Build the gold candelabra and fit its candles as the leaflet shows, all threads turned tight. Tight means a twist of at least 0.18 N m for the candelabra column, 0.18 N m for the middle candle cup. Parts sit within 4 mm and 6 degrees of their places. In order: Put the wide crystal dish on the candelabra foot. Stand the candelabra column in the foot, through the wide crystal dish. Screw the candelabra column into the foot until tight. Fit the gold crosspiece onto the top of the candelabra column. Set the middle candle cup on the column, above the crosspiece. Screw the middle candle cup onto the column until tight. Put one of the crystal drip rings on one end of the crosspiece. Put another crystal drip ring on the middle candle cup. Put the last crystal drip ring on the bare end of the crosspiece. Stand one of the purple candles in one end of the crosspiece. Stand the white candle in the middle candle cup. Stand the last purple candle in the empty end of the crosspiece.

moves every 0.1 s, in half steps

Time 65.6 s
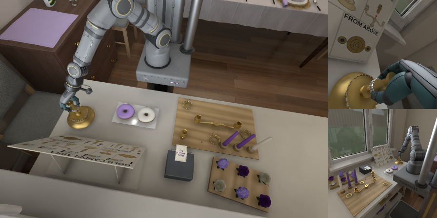C559 R399679356501600500418501443025t512520604i518558606m503557605e467577402

R501502499500568500500
R501502499501568501500e612568375
R501500499503576500500
R500498497504590501500
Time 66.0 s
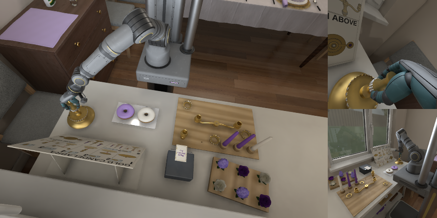C559 R399679356502600499401501486025t514520604i518558606m503557605e487588379

R500498494504604501500
R500498494503610503500
R500498497503614503500
R500498497503614500500
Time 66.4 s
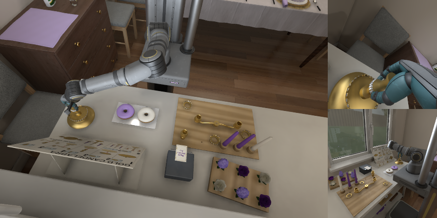C559 R399679356500600499415501553025t512519604i518557606m503557605e496614366

R500498497503606500500
R501498499503590500500
R501498499503566500500
R501498499501536499500
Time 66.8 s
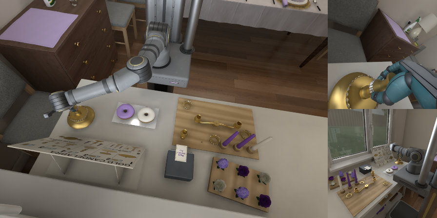C559 R399679356499600499461500592025t511519604i518557606m503557605e482622368

hold
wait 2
R500498497501498499500t502510498i500493498m500497499
Rt500501500i500499500m500499500
R500498497501494499500t500499500i500501500m500501500
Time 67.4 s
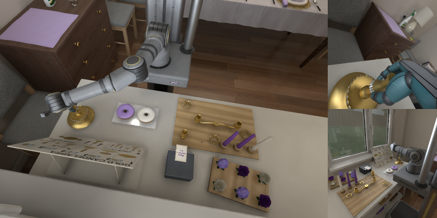C559 R399679356500600499466501594026t511519605i518558606m503558606e479622369

R501498499501488499500t500498500i500501500m500501500
R501498499501470499500t500498500i500502500m500502500e532502489
R501500499501450499500t500498500i500502500m500503500
R501500499500422500500t501493500i500508500m500509500
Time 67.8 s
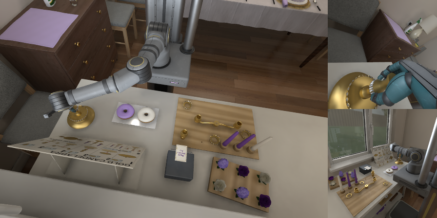C559 R399678356501600500451501587031t511517605i518560606m503560606e485622367

R501498499500400500500t501495500m500507500
R503498500501388501500i500505500
R503498500501386501500t501499500
R501502501500384500500
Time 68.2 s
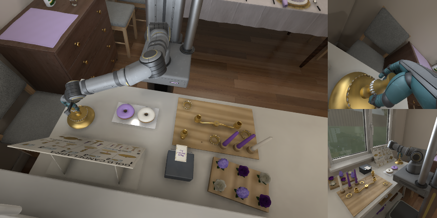C559 R399678356501600500407501536042t512512605i518567606m503567606e497610367

R500504503500386500500
R500500503500400503500
R500494500500416503500
R499494499499426501500e384420630
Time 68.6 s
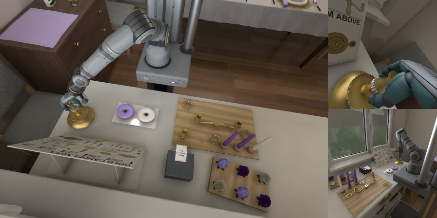C559 R400680356501600501404501472043t513512605i518567606m503567606e482583384

R497492497499428501500
R496492499499426501500e405478619
R496492499499424501500e423496597
R496494499497414500500e436512571
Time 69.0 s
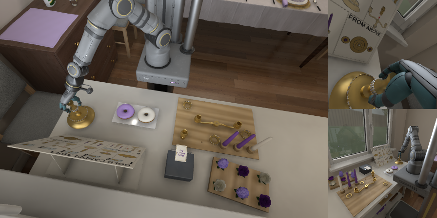C559 R400679356500600501428501431043t513512605i518567606m503567606e464577406

R496498499499400499500
R497500500499390499500
R499502501499386499500
R500502503500384497500
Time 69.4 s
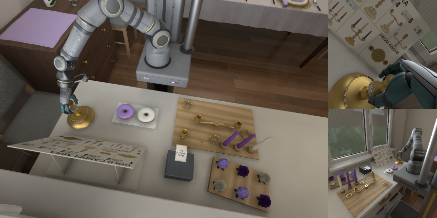C559 R399678355499600500487500401043t513512605i518567606m503567606e454583412

R499504504501384499500
R499504504501394499500
R499502504500412500500
R501500501500442500500
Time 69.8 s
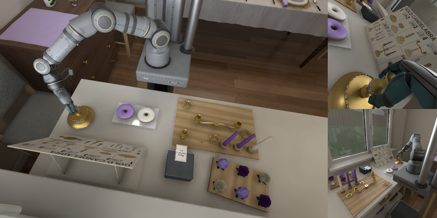C559 R399678356499600500554500416043t513512605i518567606m503567606e445597409

R503500500501472499500
R501500499501492499500
R500500500
hold
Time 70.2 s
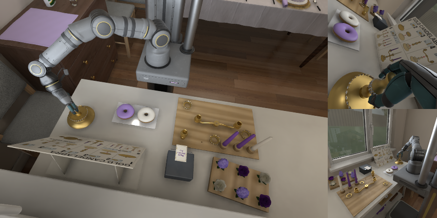C559 R399678356500600500564500423043t513512605i518567606m503567606e444601408

Rt500504500i500496500m501496500
Rt500506500i500494500m501494500
Ri500494500m500494500
R501498499500502500500t500505500i500493500m500494500
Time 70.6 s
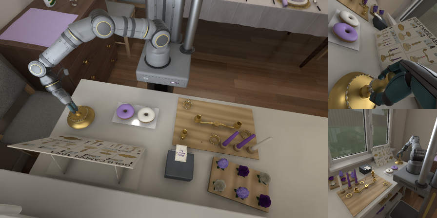C559 R399678356500600500564500423032t513517605i518561606m503561606e444601408

Rt500505500i500493500m500494500
R501498499500504500500i500493500m500494500
R500500500500506500500t500500499i500498499m500493499
R500502500500512500500t501507498i499493498m500497498
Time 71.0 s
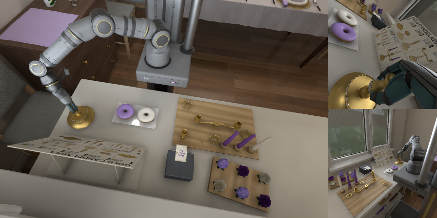C559 R399678356500600500561500421027t512517605i518558606m503557606e444600408

R499504501500520500500t501517496i499488496m500495497
R499504501500538500500t502525493i499483495m500493497
R500504500500556500500t503525492i499482494m500492497
R501504499500582500500
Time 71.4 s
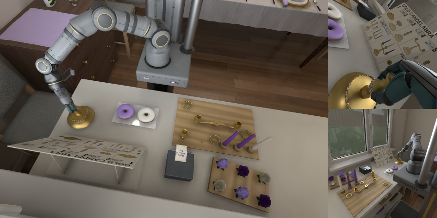C559 R399679356500600500538500407024t512520604i518557606m503557605e446595410

R501504499500600500500
R501504499500612500500
R500504500500616500500
R500504500501616499500
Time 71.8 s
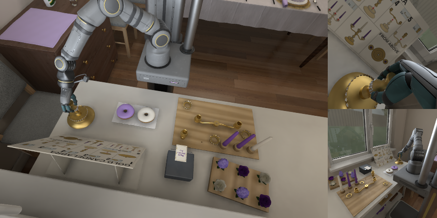C559 R399679356500600499467499406024t512520604i518557606m503556605e454582413

R500504500501612499500
R503504500503596500500
R503506500501580501500
R503508500503568500500
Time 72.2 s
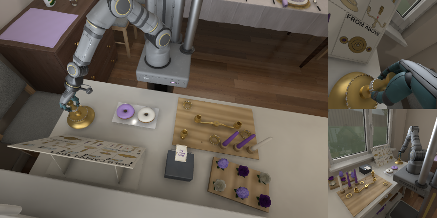C559 R399679356500600500420500441024t512520604i518557606m503557605e464577405

R501508501501566499500e595526381
R503508500501568499500e610550370
R501506501501568501500e612576377
R500506500501570501500
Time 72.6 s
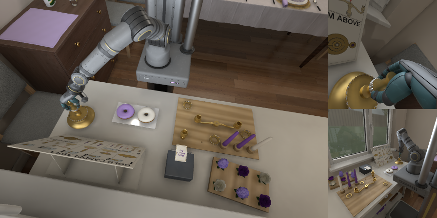C559 R399679356501600500402501480024t513520604i518557606m503557605e483584383

R501504499501576501500
R501504499501580501500
R501504499503580500500
R501504499503578500500
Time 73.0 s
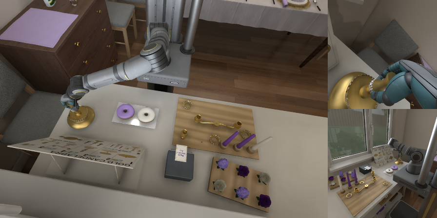C559 R399679356501600499405501530024t513520604i518557606m503557605e498606368

R501504499503574500500
R500504500501572501500
R500504500501568501500
R500504500501566499500
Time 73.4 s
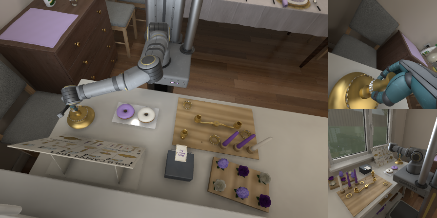C559 R399679356499600500428500569024t512520604i518557606m503557605e494618366

R500504500501562499500
R500504500501560499500
R501504499500556500500
R503504500500546500500
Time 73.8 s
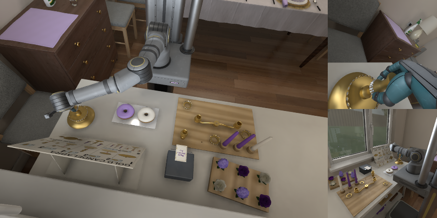C559 R399679356499600500458500591024t509520604i518557606m503557605e484622368

R503502500501528499500
hold
Rt508523493m501491497
R503502500499502499500
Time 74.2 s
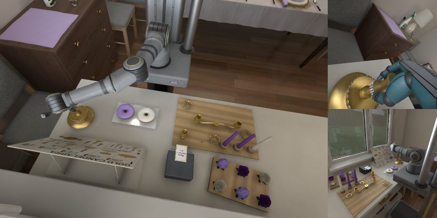C559 R399679356500600500465500594024t509520604i519556606m503557605e479623369

Rt508521494i498484495m501492498
Rt504510498i499493498m500496499
R503500500t499500500i500501500m499500500
R503498500501496499500t500499500i500501500m499501500
R503498500501492499500t500499500i500502500m500502500
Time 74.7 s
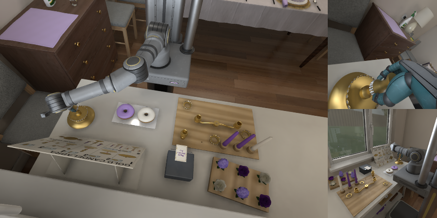C559 R399679356500600500465500594027t508518604i519558606m503558606e480623369

R503496500500478500500t501498500i500502500m500502500e528500491
R501498499500460500500t500497500i500503500m500504500
R501498499500442500500t502493500i499509500m500507500
R501498499500430500500t503495500i499507499
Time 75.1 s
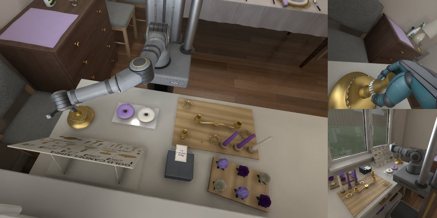C559 R399678356501600500444500583035t509515604i519562606m503563606e487622367

R500498500500428500500
R500500500500430500500t502499501e551468498
R500500500501448501500
hold
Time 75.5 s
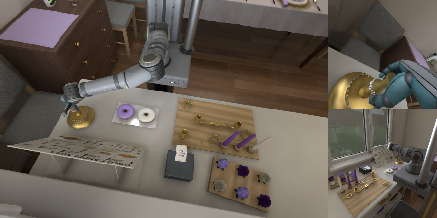C559 R399678356501600500414500552042t512512605i518567605m503566606e497616366

R500500500500492500500t501500500
hold
hold
Rt501504500i500497501m500495500
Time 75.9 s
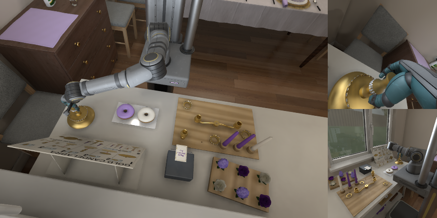C559 R399678356501600500413500549042t512512605i518567605m503566606e497615366

Rt500505500i500496501m500494500
R500500500500502500500t500505500i500495501
Rt500505500i500494500m500494500
R500498500500504500500t500505500i500494500m500494500
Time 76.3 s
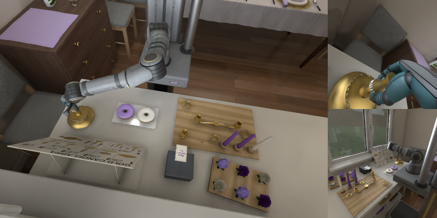C559 R399678356501600500413500550030t513517605i518561606m503559606e497615366

R500498500500506500500i500493500m500494500
R499502499500512500500t500505500i500498500m500499500
R500504500500520500500t501508498i499493498m501496498
R500504500500538500500t502518495i499488496m501493497
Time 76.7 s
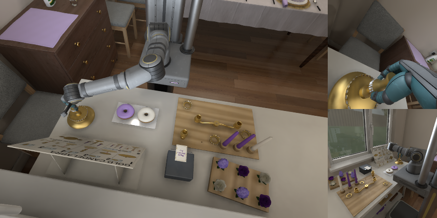C559 R399679356500600500418500558026t512520605i518559606m503558606e496617366

R500506500500556500500t503525491i499483494m501490496
R499504501500566500500i499484495
R500504503500566500500t506523492
R500502503500562500500t508523493
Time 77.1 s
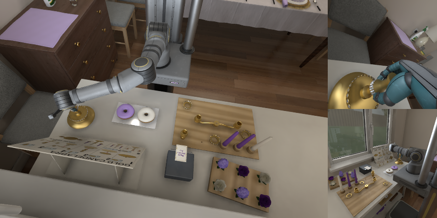C559 R399679356500600500447500585024t507521604i519557605m504558606e487622367

R501502501500554500500t510523493
R501502501500536500500
Rt513523493i498487496m499489496
hold
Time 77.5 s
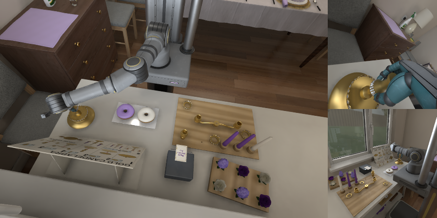C559 R399679356499600500465500594023t505521603i519556605m503558605e480623369

Rt515524492
hold
Rt508512497i499493498m501495498
Rt499500500i500499500m501500500
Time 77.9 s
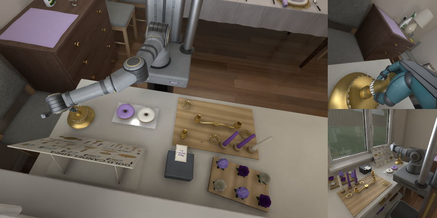C559 R399679356500600500465500594024t506520603i519557605m503558605e480623369

Rt499499500i500501500m500501500
R501500501t500498500i499502500m500502500
R501500501499502499500t501498500i499502500m500502500
R500498500t501497500i500502500m500503500
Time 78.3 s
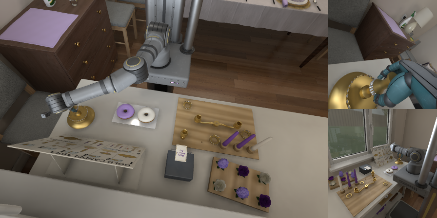C559 R399679356500600500466500594029t505518603i519559605m503560606e480623369

R500484500t503492500i500508500m500508500
R500458500t505492501i499510500m500508500
R500436500t505494501i499507500
R500422500t504497501e501474501
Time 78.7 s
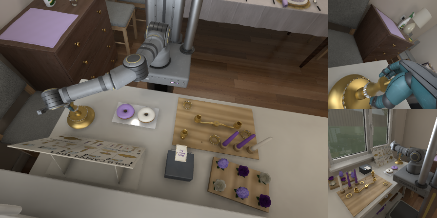C559 R399671356500600500466500594045t510510604i518568605m503568606e480620369

R501420499500496500500t503499500
R503420497501488499500
R508420488501476499500
R516420477500460500500
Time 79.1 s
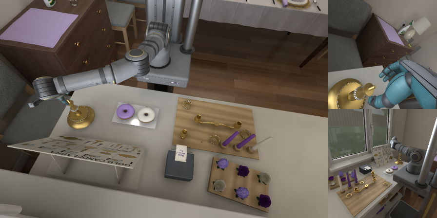C559 R400656355501600500457500590046t512510604i518568605m503569606e482614369

R530424462500446500500
R542428449500438500500
R550434440501434501500
R553440437501434501500e580464509
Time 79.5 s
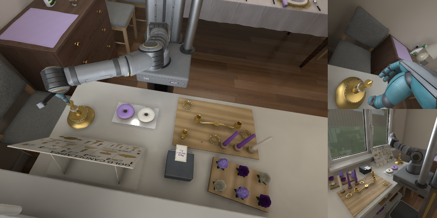C559 R408642345500600500424500566046t512510604i518568605m503569606e495605369

R556448437500432500500
R560454439500432500500
R562458440500432500500
R563462441500434500500
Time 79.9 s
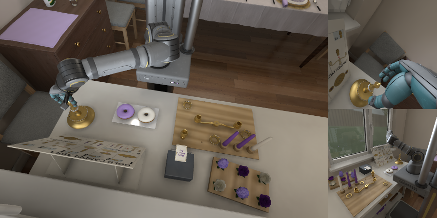C559 R419633333500600500404500526046t512510604i518568605m503569606e508597372

R566464444500434500500
R566468447500434500500e545458537
R569470450500432500500e538458538
R569474452499432499500
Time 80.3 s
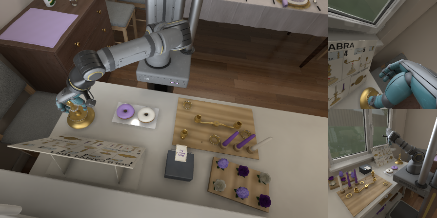C559 R432628323499600501402500483046t512510604i518568605m503569606e517589379

R572478455499432499500
R574480456501434499500
R576482459500434500500
R578486463500432500500
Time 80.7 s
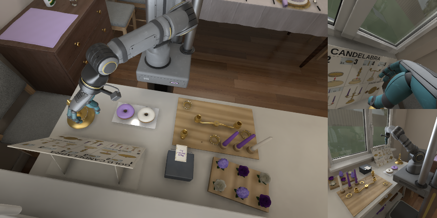C559 R447624315499600500418500442046t512510604i518568605m503569606e520580388

R578488469499432499500
R580490470501432499500e486460544
R581494475500432500500e482464540
R583498479500432500500e479468538
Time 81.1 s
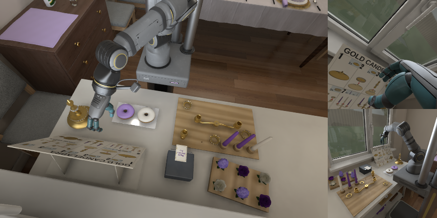C559 R462623310499600500452500412046t512510604i518568605m503569606e518572397

R583500484499432499500
R585502489501434499500
R585504491501434499500
R586506496501432499500
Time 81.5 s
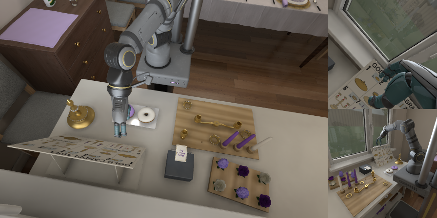C559 R478623308499600501494501400046t512510604i518568605m503569606e513567403

R584510501499432499500
R585514506499432499500
R585516508500432500500
R585518511501432499500
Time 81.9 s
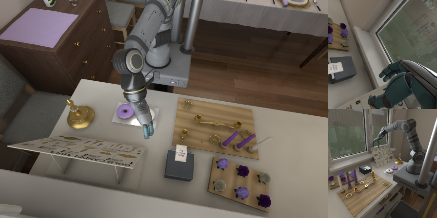C559 R495626309499600500538500407046t512510604i518568605m503569606e510566404

R583520514501432499500e504508487
R581524518501432499500e508510483
R583526520500432500500
R581528524500434500500
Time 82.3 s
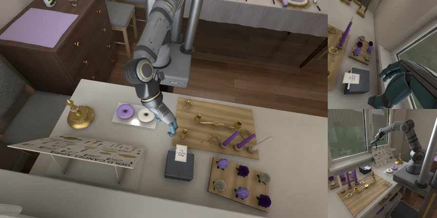C559 R511630312499600500574501433046t512510604i518568605m503569606e510567402

R582530527501434499500
R580532528501432499500
R580534531501432499500
R579536533499432499500
